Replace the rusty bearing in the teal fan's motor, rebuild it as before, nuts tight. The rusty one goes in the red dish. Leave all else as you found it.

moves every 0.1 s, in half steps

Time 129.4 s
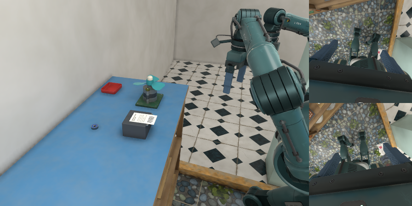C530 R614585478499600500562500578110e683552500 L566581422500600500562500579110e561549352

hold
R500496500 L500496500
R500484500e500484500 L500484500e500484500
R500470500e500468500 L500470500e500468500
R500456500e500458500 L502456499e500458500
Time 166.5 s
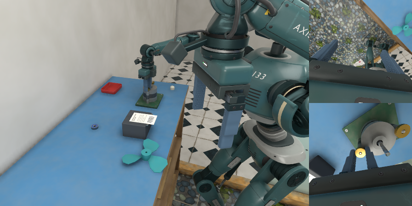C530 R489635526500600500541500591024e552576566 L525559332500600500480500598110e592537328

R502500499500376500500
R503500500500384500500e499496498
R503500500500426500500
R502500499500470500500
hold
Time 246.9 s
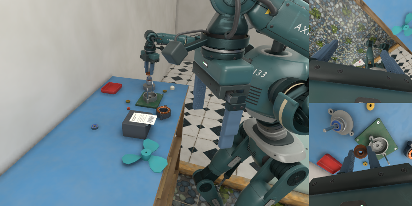C530 R490623558495600503573505432032e565581572 L525559332500600500480500598110e592536327

B500499501
B500496509
B501489525
B502481542
B503475556
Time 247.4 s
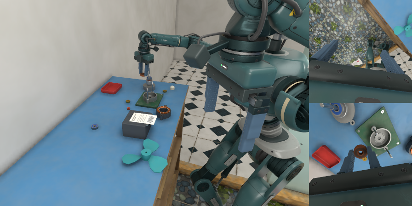C530 R479623552495600502579505439032e555581573 L534559330500600500471500596110e599536330

B503471565
B504469568
B504470566
B503474558
B502480545
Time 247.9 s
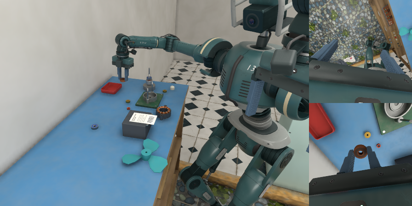C530 R452624532495600501591505458032e521582570 L557559329500600500450500587110e621536343

B501488529
hold
hold
hold
hold
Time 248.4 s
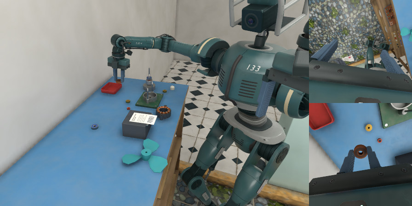C530 R449623528495600501592505461032e515581568 L560559329500600500447500585110e625536347

hold
R496506511
R489512524
R480524548
R470536568
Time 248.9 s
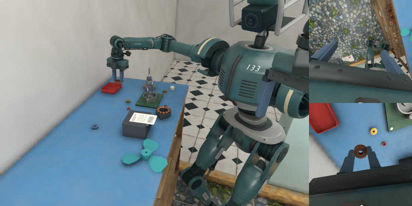C530 R446627535495600501592505461032e515581568 L560559329501600500447500585110e625536347

R463546584
R458550594
R457552597503500500500
R456550595
R460546590
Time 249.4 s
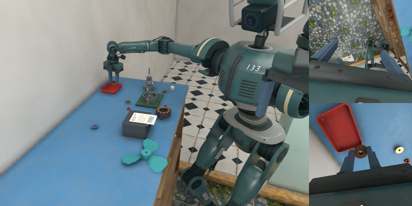C530 R435640560495600501592505461032e513584566 L560559329500600500447500585110e625536347

R465542577
R476530556
R484518534
R491506515
hold
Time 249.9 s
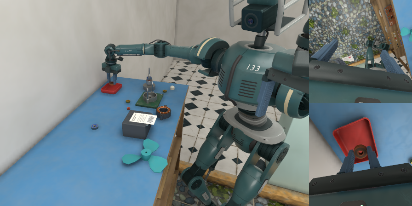C530 R430646570495600502592505462032e508587561 L560559329500600500447500585110e625536347

hold
R500500500
hold
R501494504
R503492510
R503512510
R502536506
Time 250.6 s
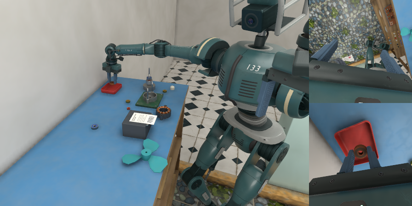C530 R431648572495600502592505461032e508587561 L561559329500600500447500585110e625536347

R501548502
R500542500
R500530500501500502500
R500518500
R500508500
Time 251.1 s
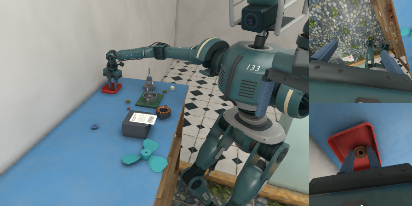C530 R431656572494600502592506461032e507590560 L560559329501600500447500585110e625536347

hold
hold
R500500500500500500510
R500500500500500500509
hold
hold
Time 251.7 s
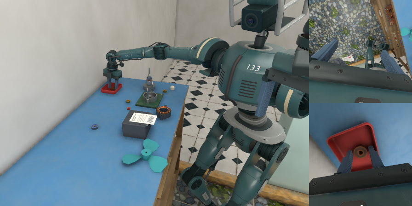C530 R431656572494600502592506461041e507590560 L560559329501600500447500585110e625536347

R500498500
R500484500
R500468500
R499454498
R500446490
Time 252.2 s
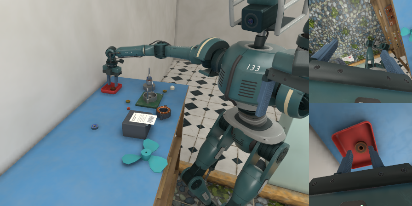C530 R431649572494600502592506462041e508589561 L560559329501600500447500585110e625536347

R498454463499498498500
R496468429
R493484397500496497500
R492494380500494497500
R492502373499494498500
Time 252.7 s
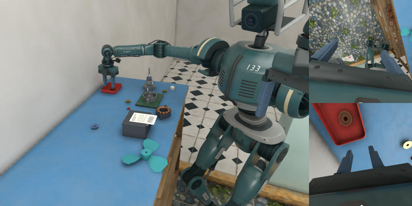C530 R429643549496600502594505465041e507588560 L560559329501600500447500585110e625536347

R493506374499496498503
R492510373499496498500e469508458
R492510373499494498500
R492510373499494498500
R493512374499496498500
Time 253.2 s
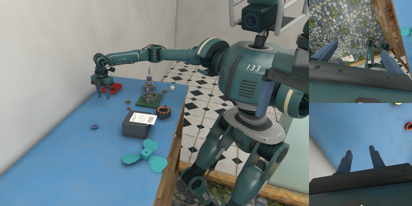C530 R428645515497600501595503469044e498591548 L560559329501600500447500585110e625536347

R493514374499496498500
R491514375499494498500
R492512373499494498500
R491512375499494498500
R491512381499496498500
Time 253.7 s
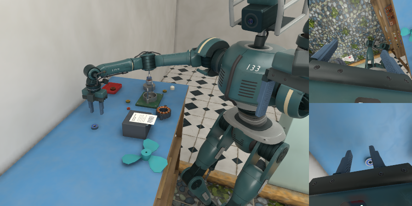C530 R426648485499600500596501473044e490594525 L560559329501600500447500585110e625536347

R492510393499496498500
R495506421
R496504451500498500500
R498502478
hold
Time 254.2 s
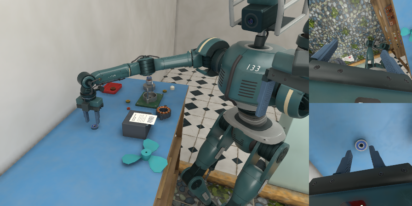C530 R425650466500600500597500475044e488594508 L560559329501600500447500585110e625536347

hold
R503516503
R507530505
R507536505
R504532505
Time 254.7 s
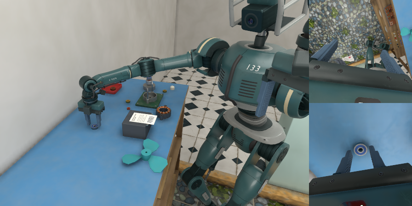C530 R426656467500600500597500475044e488596509 L560559329501600500447500585110e625536347

R503520503
R501508502
hold
R500500500500500500460
R500500500500500500460
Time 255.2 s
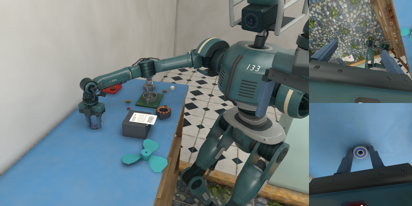C530 R426658467500600500597500475037e489597509 L560559329501600500447500585110e625536347

R500502500500500500460
R500502500500500500466
hold
hold
R503492503500498500507
R508480506500496500500
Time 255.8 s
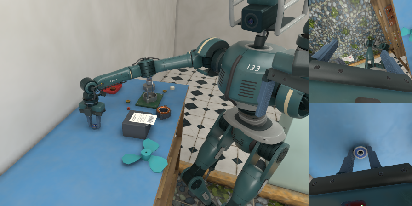C530 R427657468500600500597500476034e489597510 L560559329501600500447500585110e625536347

R525466518500492500500
R547460529500488500500
R558462540500486500500
R558468540499486498500
R545478530499488498500
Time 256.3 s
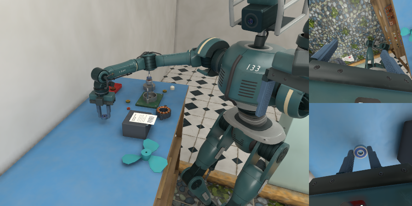C530 R438648475499600500599501486034e491595529 L560559329501600500447500585110e625536347

R531486519
R515494509502496499500
R504498502
hold
hold
B500500499
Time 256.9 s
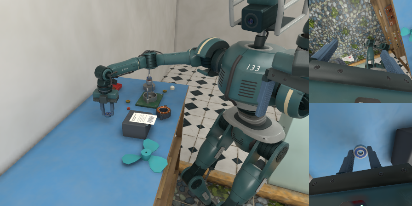C530 R442647478500600500599500490034e492595533 L560559329501600500447500585110e625536347

B499501491
B496503475
B493505458
B491507445
B490507436
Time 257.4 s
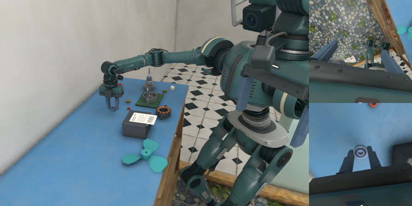C530 R447646495500600500598500479034e503595545 L549559334500600500457500590110e615536345

B490508432
B490508434
B491507442
B493505454
B495503470
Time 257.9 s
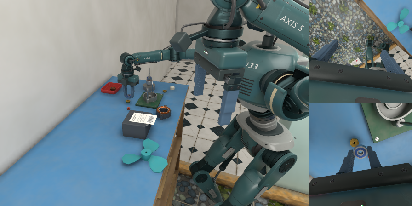C530 R463646529500600500591500458034e530595565 L527559349501600500478500598110e594536345

B498501487
hold
hold
hold
hold
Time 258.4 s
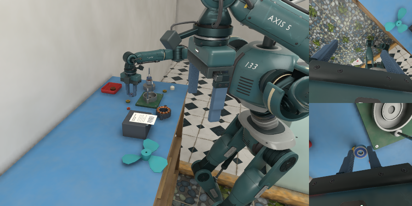C530 R465647532500600500590500456034e532595566 L525559351501600500480500598110e592536345

R510490502500498500500
R525480505500494500500
R557480513500486500500
R586488520500482500500
R600498524499480498500
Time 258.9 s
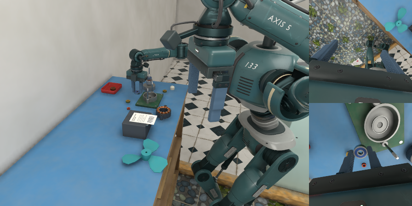C530 R476643535499600501593501463034e540593575 L525559351500600500480500598110e592536345

R597506521499480498500
R571516514499484498500
R540520508499490498500
R517516505499494498500
hold
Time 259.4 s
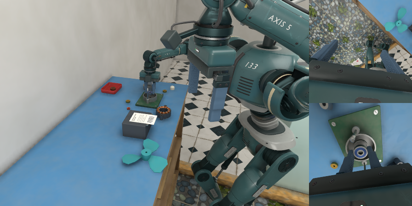C530 R492646538500600500597500475034e552591584 L525559351500600500480500598110e592536345

hold
hold
R499508498
R499516498
R500522500
R500520500
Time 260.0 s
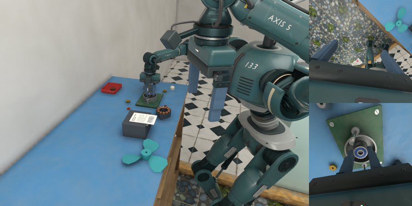C530 R492649538500600500597500475034e552591584 L525559351500600500480500598110e592536345

R500518500
R500512500
R500506500
R500502500
hold
hold
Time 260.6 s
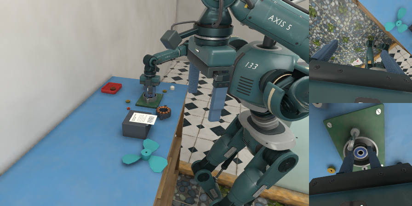C530 R492652538500600499597500475034e552592584 L525559351500600500480500598110e592536345

R500502500500500500510
hold
hold
hold
R502492499
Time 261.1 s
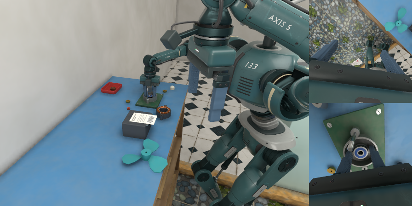C530 R492652538500600499597500475044e552592584 L525559351500600500480500598110e592536345

R502476499
R499448498
R497418500
R488398492500504500500
R474390477500512500500
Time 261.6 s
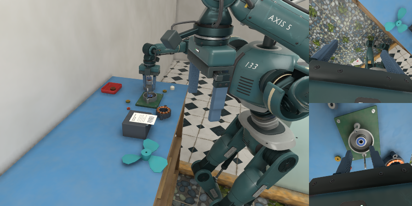C530 R490633537499600499596500473044e551589583 L525559351500600500480500598110e592536345

R449404456502518499492
R427430439502520499500e414492433
R414468426500520500491e410492418
R411504423501520502500
R420544431501522502500
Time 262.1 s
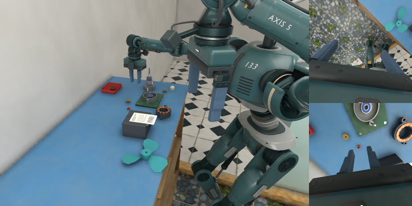C530 R471623519500600500590500456032e530587565 L525559351500600500480500598110e592536345

R437582445500522500500
R459608466500520500500
R476616481500518503500
R489598493500516503500
R496568498500512503500
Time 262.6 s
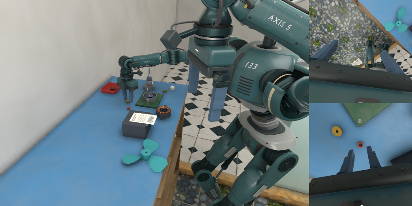C530 R463648512500600500581500442032e525596555 L525559351500600500480500598110e592536345

R500538500
R500516500500502500500
hold
hold
hold
R501514502
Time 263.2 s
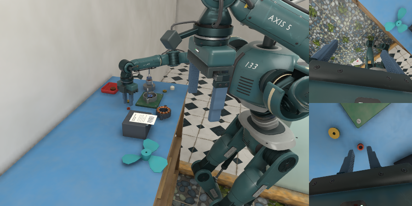C530 R463651512500600500580500440032e525598554 L525559351500600500480500598110e592536345

R500530500
R500538500
R500534500
R500520500
R500508500
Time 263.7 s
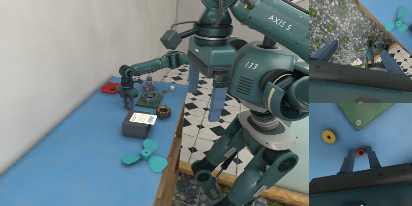C530 R463658512500600500580500440032e526601554 L525559351500600500480500598110e592536345

hold
R500500500500500500468
hold
hold
R500500500
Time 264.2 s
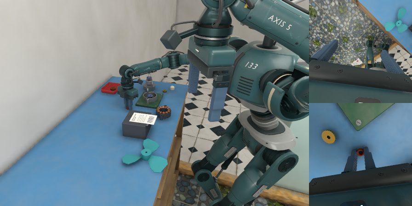C530 R463658512500600500580500440018e526601554 L525559351500600500480500598110e592536345

hold
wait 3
R500486500500500500508
R500468500
R500436500
R501408502500498500500
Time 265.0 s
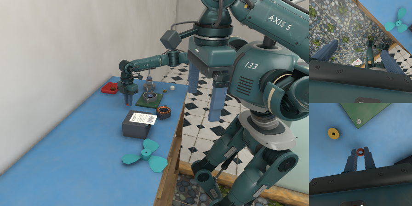C530 R463652512500600500580500440018e525599554 L525559351500600500480500598110e592536345

R508388506500492500500
R516384513500486500500
R531400526500484500500
R546426540500484500500
R565458558500484497500
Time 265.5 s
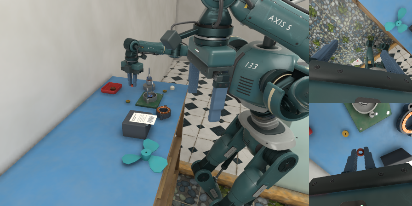C530 R470624519499600500587501451018e528589562 L525559351500600500480500598110e592536345

R578478568500484497500
R582494570499482498500
R577504566499482498500
R561536553500484497500
R544568539502484499500
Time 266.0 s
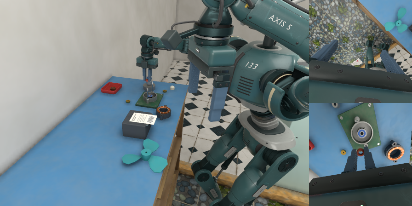C530 R489627536500600500594500465018e546587580 L525559351500600500480500598110e592536345

R526592523500484500500
R514596511500484500500
R507576505500488500500
R501548502500492500500
R500522500
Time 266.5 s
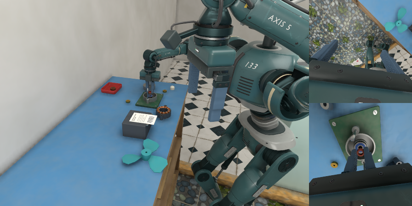C530 R492646538500600500597500476018e552591584 L525559351500600500480500598110e592536345

R500506500
hold
hold
R500510500
R500520500
R500522500
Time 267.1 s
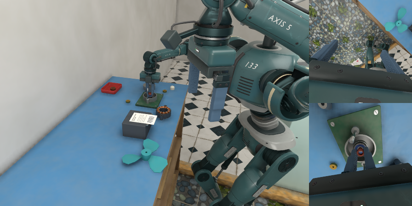C530 R492648538500600500597500475018e552591584 L525559351500600500480500598110e592536345

R498518501
hold
R500504500
hold
hold
R502502499500500500514
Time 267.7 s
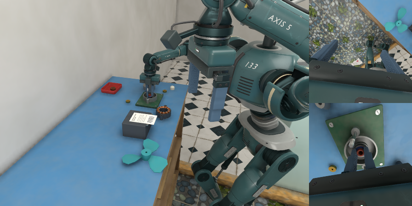C530 R492650538500600500597500475018e552592584 L525559351500600500480500598110e592536345

hold
R500500500
hold
R498492501
R500478500
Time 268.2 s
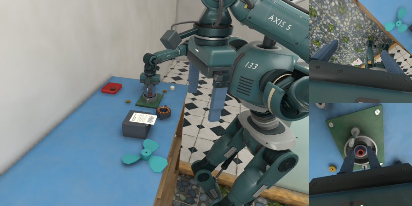C530 R492649538500600500597500475032e552592584 L525559351500600500480500598110e592536345

R500452500
R500422497
R506402485500500500505
R517398463
R529414438500500500537
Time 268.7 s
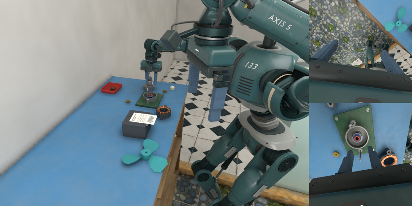C530 R494627533499600500597501475041e550588583 L525559351500600500480500598110e592536345

R540442413e461490475
R547472397500500500540e454500465
R550498390502500499540e446508456
R546528395499500498532
R541558407499500498500
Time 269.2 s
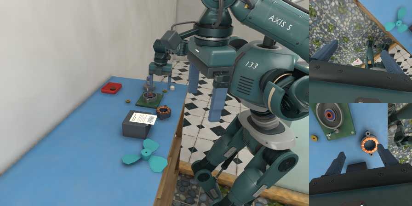C530 R506626506499600500597501475086e538589574 L525559351500600500480500598110e592536345

R531582431
R521594457
R511584478
R505560491
R500534497
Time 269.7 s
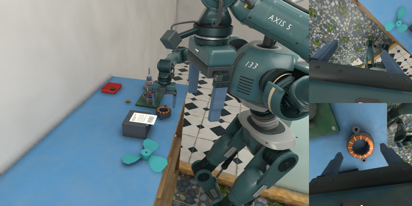C530 R511645498500600500597500475096e535598568 L525559351500600500480500598110e592536345

hold
hold
hold
hold
R500508500
R500520500
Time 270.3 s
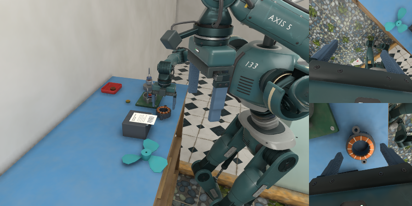C530 R511647498500600500597500475096e536599569 L525559351500600500480500598110e592536345

R500536500
R500544500
R503540500
R502526499
R500512500
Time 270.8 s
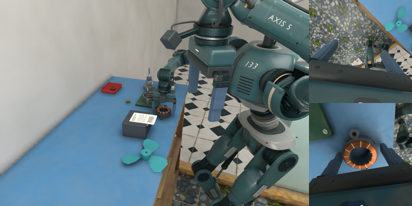C530 R511656498500600500597500475096e537602568 L525559351500600500480500598110e592536345

R500504500
hold
R500500500500500500460
R500500500500500500460
R500500500500500500460
R500500500500500500460
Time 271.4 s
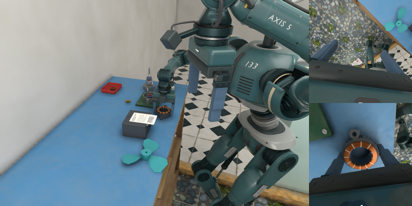C530 R511656498500600500597500475082e537603568 L525559351500600500480500598110e592536345

R500500500500500500490
R500500500500500500490
R500500500500500500490
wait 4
R500486500
R500468500
R495434504
R493404513
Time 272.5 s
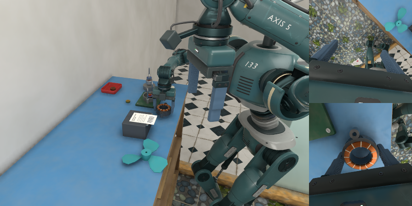C530 R511650498500600500597500475082e536601569 L525559351501600500480500598110e592536345

R484390531
R476394550
R467412573
R460434590
R453456603
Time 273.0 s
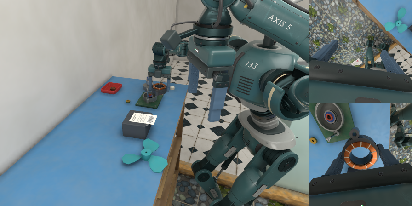C530 R505628511500600500597500475082e541590576 L525559351500600500480500598110e592536345

R451472607
R454490602
R460506590
R473518558
R486522527
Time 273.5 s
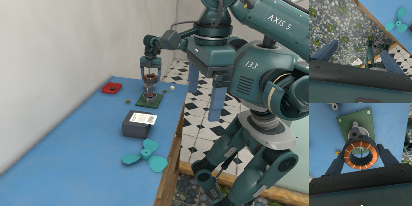C530 R492626537500600499597500475082e550587583 L525559351500600500480500598110e592536345

R498514507
R500502500
hold
hold
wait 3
R500494497
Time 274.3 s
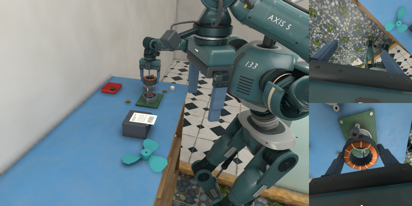C530 R492628538500600500597500475082e550587583 L525559351500600500480500598110e592536345

hold
hold
hold
R503506500
R503514500
R503518500
